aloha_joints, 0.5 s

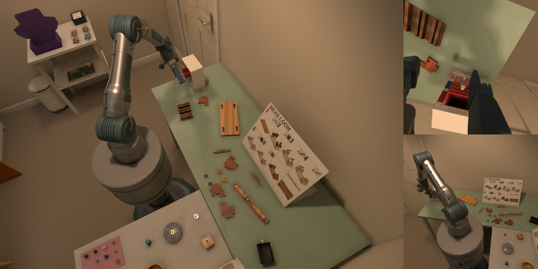R joints -25 47 92 -13 36 62, 614 235 152, 15 -8 -99, 45 90 -1, 90. Torso joints 264. Base. Camera -147 -691 1164, 39 41 -82, 61 -78 -10
[-0.434, 0.827, 1.600, -0.228, 0.624, 1.075, 1.00, 0.264, 0.000, 0.000, 0.000]

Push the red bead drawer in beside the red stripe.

[-0.404, 0.829, 1.617, -0.389, 0.554, 1.174, 1.00, 0.264, 0.000, 0.000, 0.000]
